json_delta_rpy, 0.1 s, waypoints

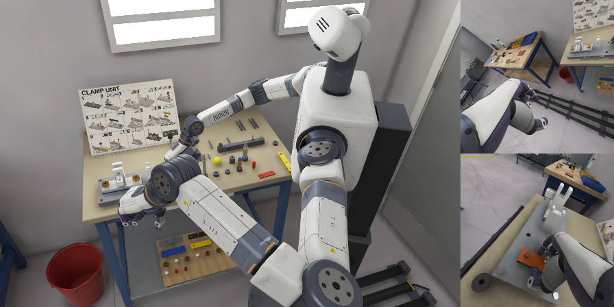R 589 -133 27, -17 23 -96, 87 50 -4, 17, tips 17 24 107, 18 67 107, 6 44 65, -10 42 58, -21 41 52. L 450 400 388, 0 0 -100, -98 18 0, 25, tips 15 -19 125, 15 -75 125, 7 -43 74, -10 -40 66, -22 -39 60. Base. Camera 162 862 1015, 15 -76 -63, -98 -21 2

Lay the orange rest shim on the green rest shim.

{"right": {"position": {"x": 0.1, "y": 0.0, "z": -0.5}, "rotation": {"roll": 0.3, "pitch": 0.7, "yaw": 0.0}, "grip": 0.26, "thumb": {"thumb_x": -1.0, "thumb_y": -6.0, "thumb_z": 0.0}, "index": {"index_x": -1.0, "index_y": 8.0, "index_z": 0.0}, "middle": {"middle_x": 0.0, "middle_y": 0.1, "middle_z": 0.0}, "ring": {"ring_x": -0.1, "ring_y": -0.6, "ring_z": 0.5}, "little": {"little_x": 0.0, "little_y": 0.0, "little_z": 1.0}}, "left": {"position": {"x": 0.3, "y": -0.1, "z": 0.5}, "grip": 0.27, "thumb": {"thumb_x": 0.0, "thumb_y": 0.1, "thumb_z": 0.2}, "index": {"index_x": 0.0, "index_y": 0.2, "index_z": 0.0}, "middle": {"middle_x": 0.0, "middle_y": -0.3, "middle_z": -0.3}, "ring": {"ring_x": 0.0, "ring_y": 0.1, "ring_z": 0.0}, "little": {"little_x": 0.2, "little_y": 0.0, "little_z": 0.0}}, "base": {"forward": 0.2, "left": 0.1, "turn_left": 0.0}}
